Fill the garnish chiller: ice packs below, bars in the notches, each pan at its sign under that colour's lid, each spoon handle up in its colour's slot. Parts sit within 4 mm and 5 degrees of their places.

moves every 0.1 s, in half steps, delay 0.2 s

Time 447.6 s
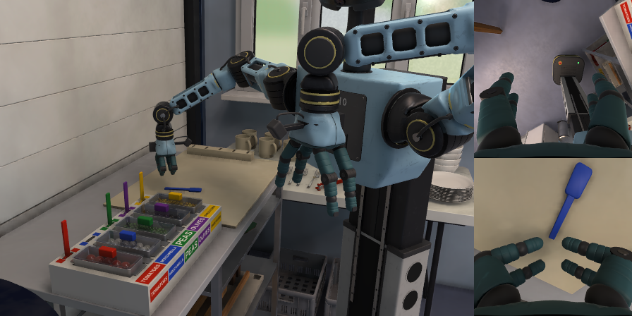C517 R439640623501600500528500404022t519480610i519519609m481519609r481481609e507548622 L531570425500600500449500586112t519566631i519434631m481434631r481566631e605506407

R485510503500544500500
R487516502500538500500
R491524501500530500500
R494528499501520502500
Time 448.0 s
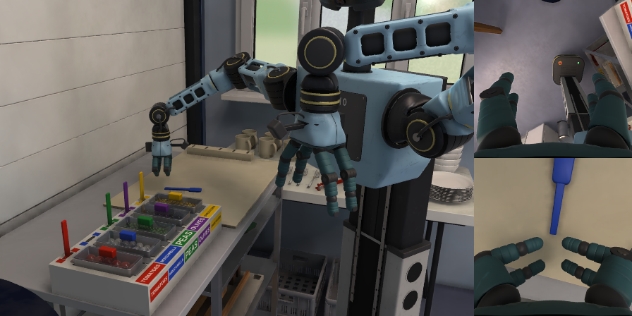C517 R437641623501600500502500400022t519480610i519519609m481519609r481481609e504549621 L531570425500600500449500586112t519566631i519434631m481434631r481566631e605506407

R498520501
hold
R503504501
hold
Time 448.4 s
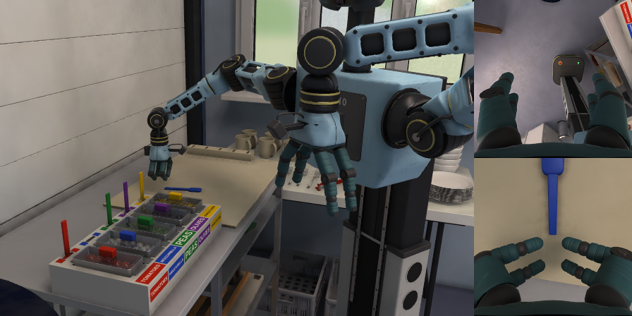C517 R435645623501600500491500400022t519480610i519519609m481519609r481481609e501550620 L531570425500600500449500586112t519566631i519434631m481434631r481566631e605506407

hold
hold
R502500499498502501500
R502502499
R503510498
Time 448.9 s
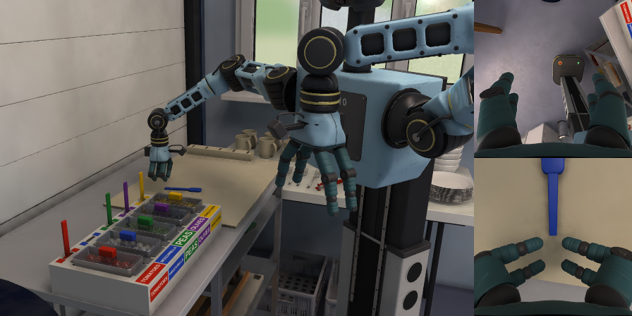C517 R435645624500600501491501400022t519480610i519519609m481519609r481481609e501551620 L531570425500600500449500586112t519566631i519434631m481434631r481566631e605506407

R503520498
R503530498
R502538499500500500500
R502538499
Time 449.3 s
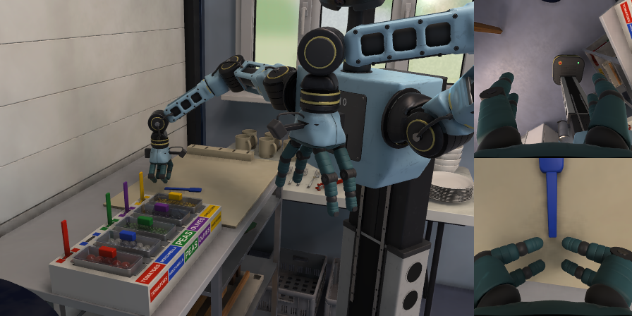C517 R435647623500600500490500401022t519480610i519519609m481519609r481481609e500551619 L531570425500600500449500586112t519566631i519434631m481434631r481566631e605506407

R502532499
R503522501
R503512501
hold
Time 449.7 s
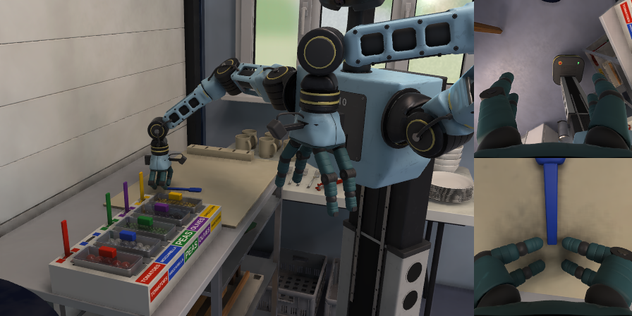C517 R435653623500600500490500401022t519480610i519519609m481519609r481481609e497553618 L531570425500600500449500586112t519566631i519434631m481434631r481566631e605506407

R503502498
hold
Rt500505500i500495500m500495500r500505500
hold
Rt500505500i500495500m500495500r500505500
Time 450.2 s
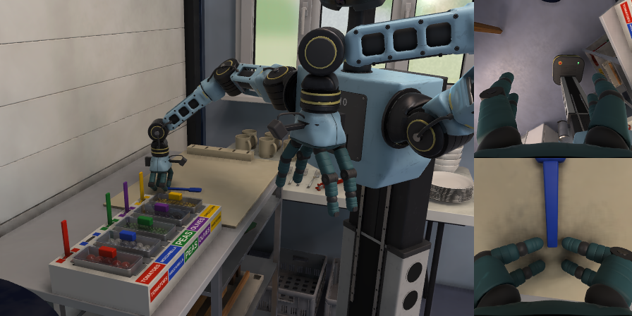C517 R435654623500600500490500401021t519481609i519519609m481519609r481481609e497554617 L532570425500600500449500586112t519566631i519434631m481434631r481566631e605506407

Rt500505500i500495500m500495500r500505500
Rt500505500i500495500m500495500r500505500
Rt500501500i500500501m500495500r500505500
Rt500499500i500501500m500495500r500505500
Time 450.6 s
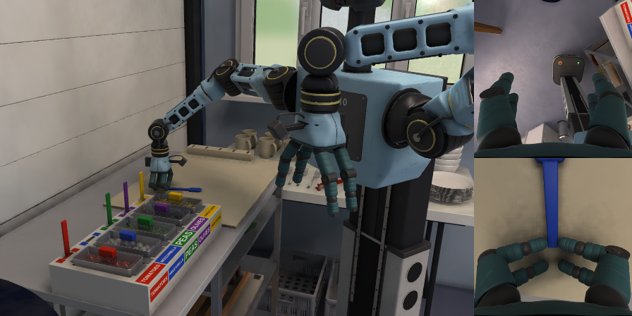C517 R435654623500600500490500401011t519486609i519513609m481514609r481486609e497554617 L531571425500600500449500586112t519566631i519434631m481434631r481566631e605506407

Rm500495500r500505500
Rm500495500r500505500
Rm500499500r500500501
Rt500502499i500497498m500499498r500501498
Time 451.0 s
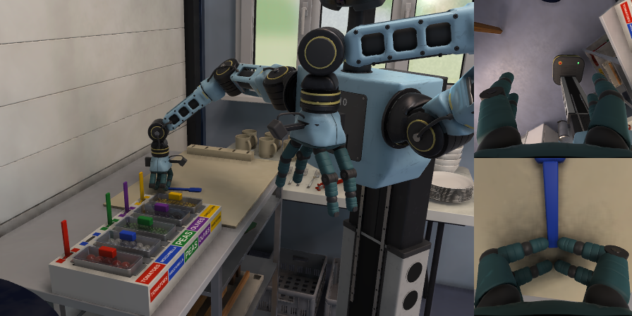C517 R435654623500600500490500401010t519487609i519513609m481508609r481492609e497554617 L531570425500600500449500586112t519566631i519434631m481434631r481566631e605506407

Rt500503499i500495498m500498498r500502498
hold
R503494501
R503486501
R503480501m500497498r500503498
R504474499t500502499
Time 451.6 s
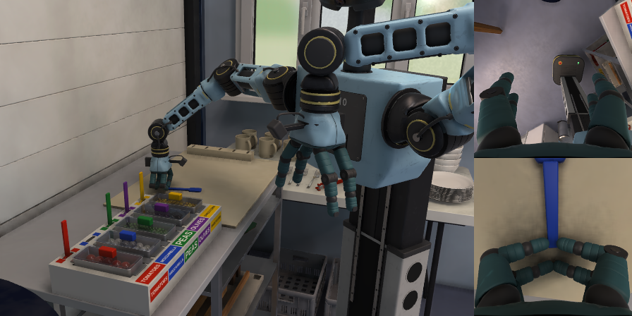C517 R435654623500600500490500401007t519488608i519512608m481507608r481494608e497554617 L531570425500600500449500586112t519566631i519434631m481434631r481566631e605506407

R504472499t500502499i500498499
R506468498
R508464497t500503501i500497502m500498501r500502501
R511462498t500503502e524492515
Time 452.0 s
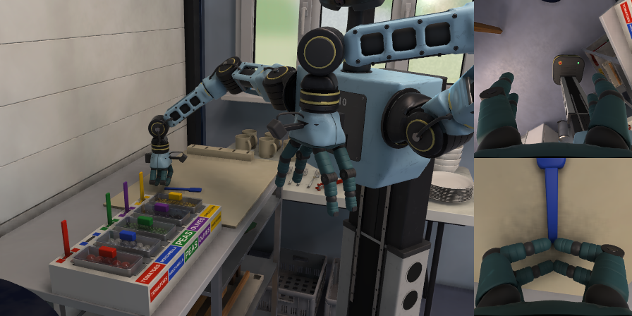C517 R436651623500600500490500401002t519490607i519509607m481507608r481494608e498552618 L531570425500600500449500586112t519566631i519434631m481434631r481566631e605506407

R513460498t500503502i500497502
R518458498t500500501i500500501m500499499r500501499
R522456497t500501499i500498499m500496498r500504498
R518466498t500502498i500497498
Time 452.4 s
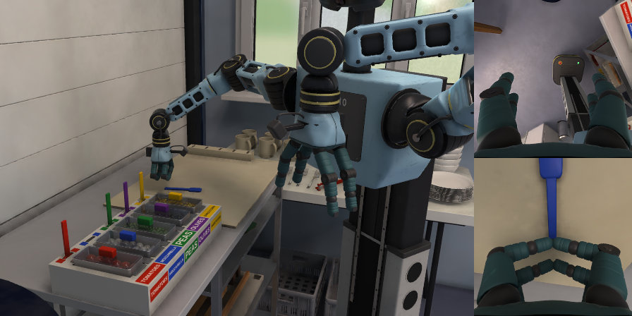C517 R437645623500600500490500401000t519493610i519507609m481507610r481494610e502550620 L531570425500600500449500586112t519566631i519434631m481434631r481566631e605506407

Rt500503498i500496497m500494497r500506497
Rt500502499i500498499m500496498r500504498
Rt500501499
Rm500497497r500503497
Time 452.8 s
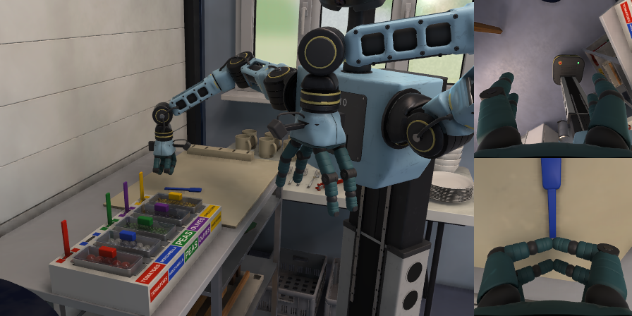C517 R439640623500600500490500401000t519493609i519506609m481506610r481494610e506548622 L531570425500600500449500586112t519566631i519434631m481434631r481566631e605507407

Rm500498497r500502497
R503502501t500497500i500503499m500503498r500497498
R502506499t500491500i500510500m500510499r500490499
R500514500t500488500i500513500m500513500r500486500
R500522500
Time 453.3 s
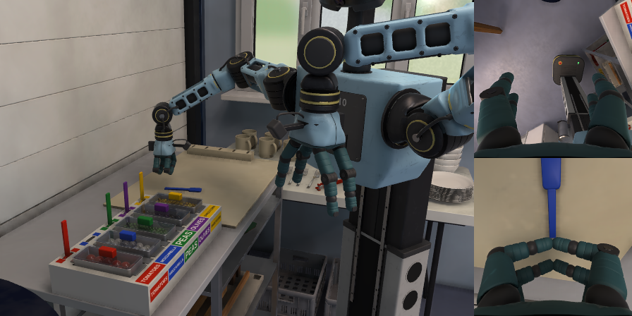C517 R439640623500600500490500401000t519493609i519506609m481507609r481494609e506548622 L531570425500600500449500586112t519566631i519434631m481434631r481566631e605507407

R498528501
R500530500r500497500
R499532498
R500532500m500499500r500501500
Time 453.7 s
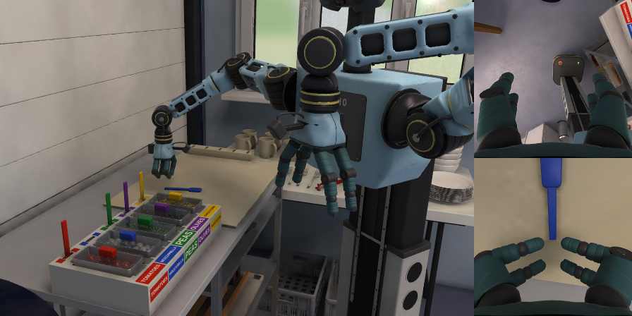C517 R439643623500600500490500401021t519481609i519518609m481519609r481481609e505549621 L531570425500600500449500586112t519566631i519434631m481434631r481566631e605506407

R499532498501498502500m500499500
R500530500
R502528499
R503524501
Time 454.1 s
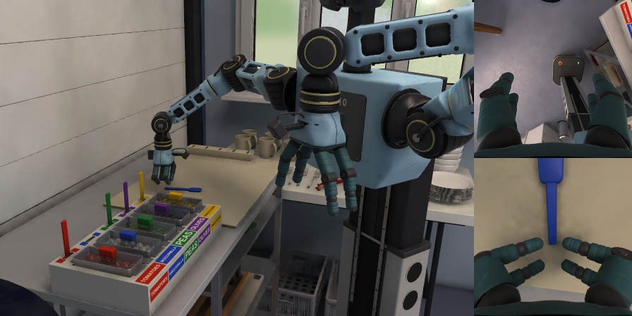C517 R438649623500600500490500401022t519481609i519519609m481519609r481481609e502551620 L531570425500600500449500586112t519566631i519434631m481434631r481566631e606507407

R503520501
R502516499
R502510499
R502506499500500500500
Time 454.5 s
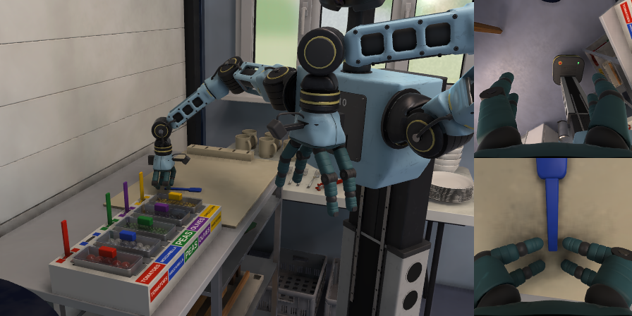C517 R438653623500600500491500400022t519481609i519519609m481519609r481481609e500552619 L531570425500600500449500586112t519566631i519434631m481434631r481566631e606507407

hold
Rm500501500
hold
Rt500505500i500495500m500495500r500505500
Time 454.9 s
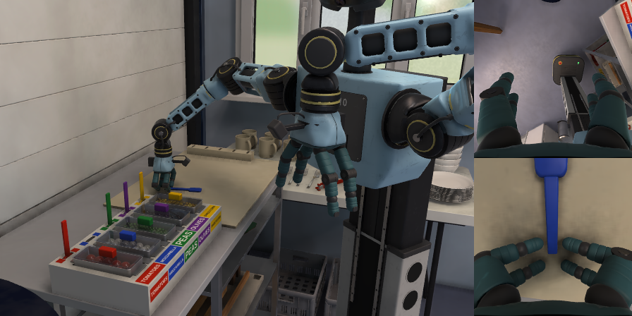C517 R438654623500600500490500400022t519481609i519519609m481519609r481481609e499553619 L532570425500600500449500586112t519566631i519434631m481434631r481566631e605506407

hold
hold
Rt500504501i500496501m500496501r500504501
Rt500504501i500496501m500496501r500504501
Rt500504501i500496501m500496501r500504501
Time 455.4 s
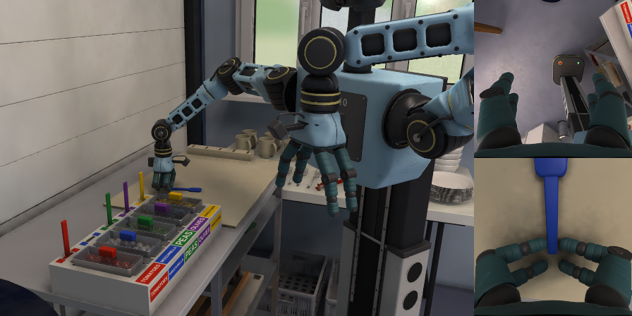C517 R438655623500600500490500400013t519485608i519515608m481514608r481486608e499553619 L531571425500600500449500586112t519566631i519434631m481434631r481566631e605506407

Rt500499500i500501500m500495500r500505500
Rm500495500r500505500
Rm500495500r500505500
Rt500501500i500499500m500499500r500501500
